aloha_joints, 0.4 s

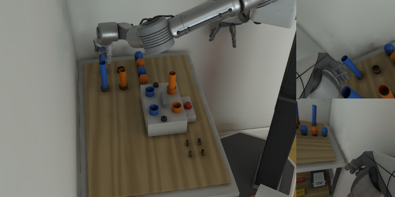R joints -42 19 -27 131 -4 -44 35, 275 -204 900, 5 33 -94, 99 -11 1, 104, tips 9 -10 133, 25 112 135, 7 113 135, -11 113 131. L joints 58 59 -83 93 71 -26 10, 689 256 1001, -1 -1 -100, -73 69 0, 48, tips 13 -19 134, 26 -83 135, 7 -83 135, -11 -43 71. Torso joints 938. Base. Camera -49 1509 2079, 29 -68 -68, -92 -39 -1
[1.009, 1.037, -1.444, 1.629, 1.242, -0.461, 0.167, 0.46, 0.013, -0.019, 0.134, 0.026, -0.083, 0.135, 0.007, -0.083, 0.135, -0.011, -0.043, 0.071, -0.733, 0.325, -0.463, 2.285, -0.069, -0.763, 0.608, 1.00, 0.009, -0.010, 0.133, 0.025, 0.112, 0.135, 0.007, 0.113, 0.135, -0.011, 0.113, 0.131, 0.938, 0.000, 0.000, 0.000]

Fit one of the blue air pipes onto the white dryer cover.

[1.020, 0.995, -1.436, 1.555, 1.236, -0.476, 0.184, 0.46, 0.013, -0.019, 0.134, 0.026, -0.083, 0.135, 0.007, -0.083, 0.135, -0.011, -0.044, 0.071, -0.733, 0.326, -0.463, 2.285, -0.068, -0.761, 0.608, 1.00, 0.009, -0.010, 0.133, 0.025, 0.112, 0.135, 0.007, 0.113, 0.135, -0.011, 0.113, 0.131, 0.938, 0.000, 0.000, 0.000]
